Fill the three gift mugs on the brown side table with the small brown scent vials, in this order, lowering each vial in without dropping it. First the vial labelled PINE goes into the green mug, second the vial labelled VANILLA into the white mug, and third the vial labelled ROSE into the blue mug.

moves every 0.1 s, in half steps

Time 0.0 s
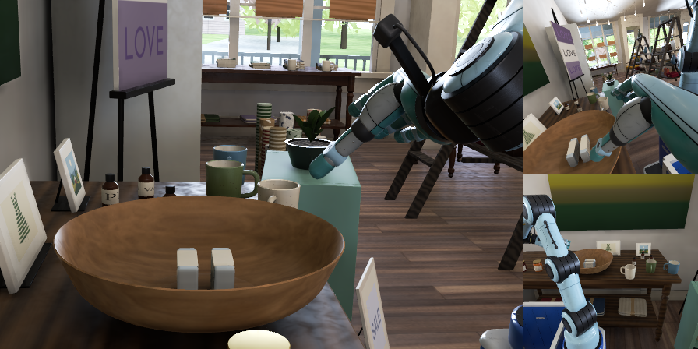C513 R525536443440559554542467584114t518487647i525624648m505625649r485625645l467623622e606470467

hold
Rm500498500
Ri497500500m500477498r500488501l500497501
Ri495500500m500448482r500451492l502474508
Ri494500499m502437454r502431465l507437495
Rm503456450r503443437l509429461
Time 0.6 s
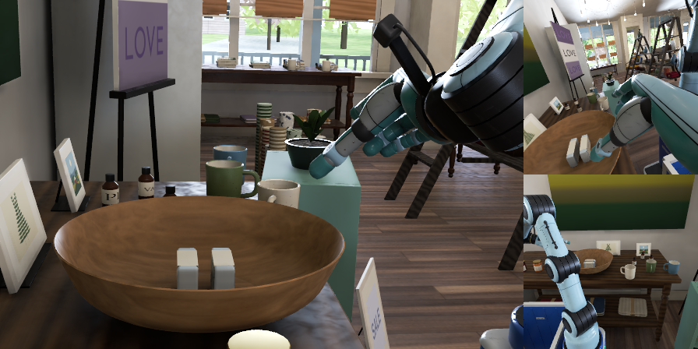C513 R525536443440559554542467584086t518487647i519621649m506560615r486560621l471572625e606470467

Ri498502499m502482466r503475446l506456446
Rl501489459
Rm500499493l500501485
Ri499500500m500500494r500500498l500502493
R494502506t500503501i500496500
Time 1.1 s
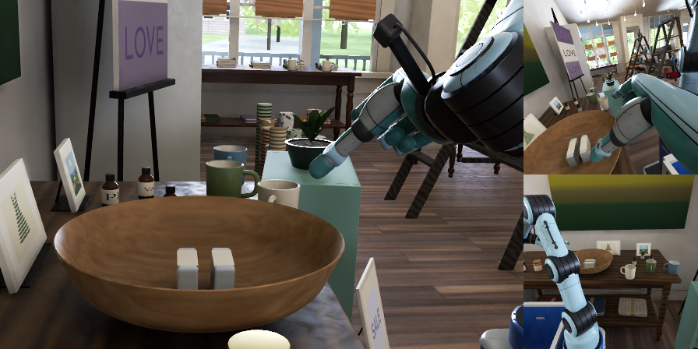C513 R525536443440559554542467584081t518487647i518620649m507552589r488548579l474546572e606470467

R490504517501498497500t500507501i500493500
R472510538500496493500t500510501i500491500
R458516562502494489500t500511500i500491500
R440522586502492484500t500510500i500490500
R429526606502492482500t500510500i500490500
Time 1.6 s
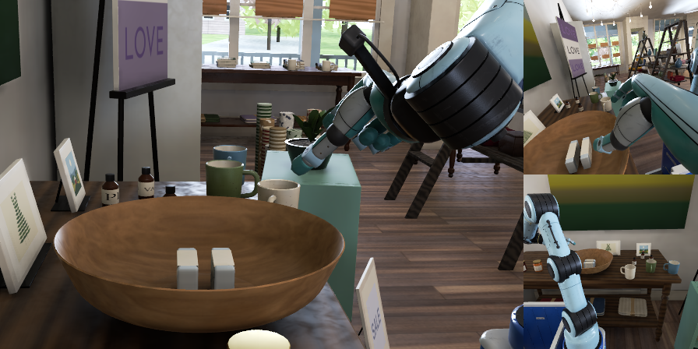C513 R518539453442563552537463585058t518503648i518605649m507552588r488548579l474547571e605469471

R421528616504490481500t500510500i500489500
R421528623504488481500t500511500i500489500
R421528626504488481500t500510500i500489500
R422528627504488481500t500510500i500490500
R425528628504488481500t500510500i500490500
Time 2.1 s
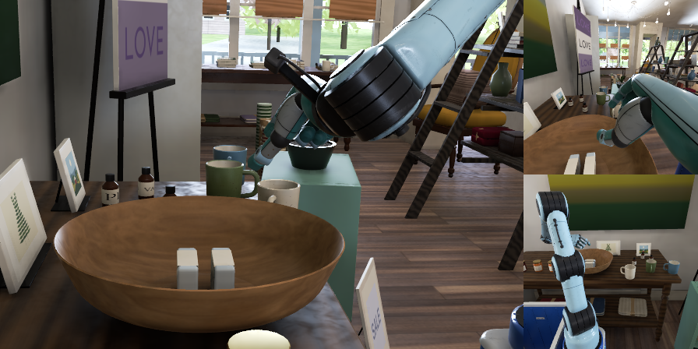C513 R501545478448569550525457587033t518519648i518588649m507552588r488548579l474547571e602468481

R426528630504488481500t500510500i500495500
R428528630505488479500t500510500i500495500
R428528630505488479500t500503499i500494499
R431528631505488479500t501511497i502484496m500500497r500500497l501500498
R432526632505488479500t500501500i500499500m500500501r501500500l501500500
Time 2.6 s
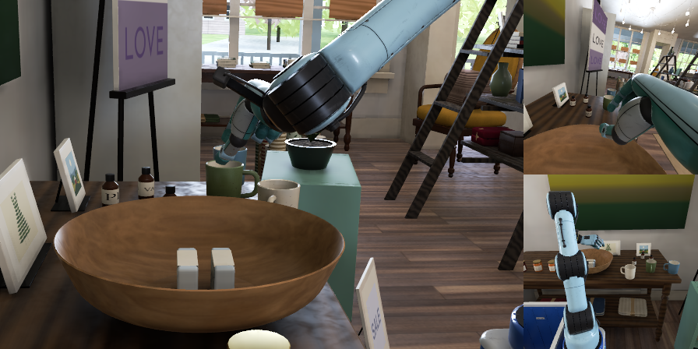C513 R487551504455575548512452587012t519532647i519573647m507552586r488548577l475547570e598468489

R435526636505488479500t500502500i500499500m500500501r500500501
R437524636505488479500t500509498i500493498m500500498r500501498l500500498
R438524638505488479500t500498501i499503501m500500501r500500501l500500501
R440524637505486479500t500497501m500500501r500500501
R441526638507486478500i499508502
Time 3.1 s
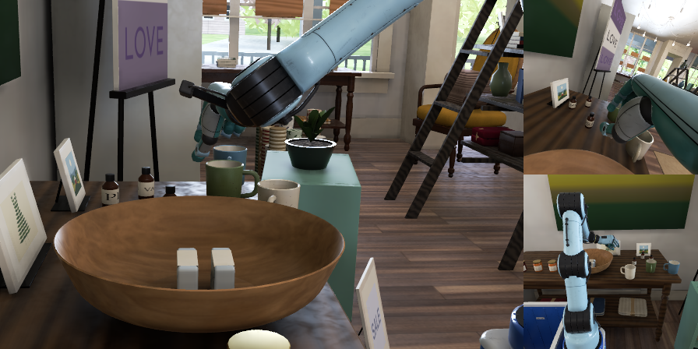C513 R475556532463580547496448586016t518532648i518579649m507551588r489548578l475547571e592469497

R444526639507486478500
R447526639507488478500
R450528640507488478500
R452530641507488478500
R453530642507486478500
